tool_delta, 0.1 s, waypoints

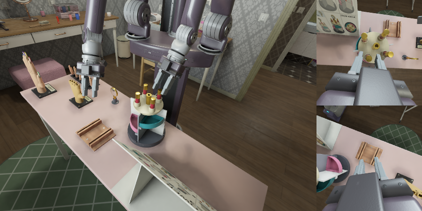R -250 415 520, -5 86 -50, -99 0 11, 31. L 41 364 517, -35 87 -35, -71 -1 70, 38. Base. Camera 618, 6 66 75, 100 -9 0

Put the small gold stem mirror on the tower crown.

R468550481490500518500 L518518471492499515500 B500500500
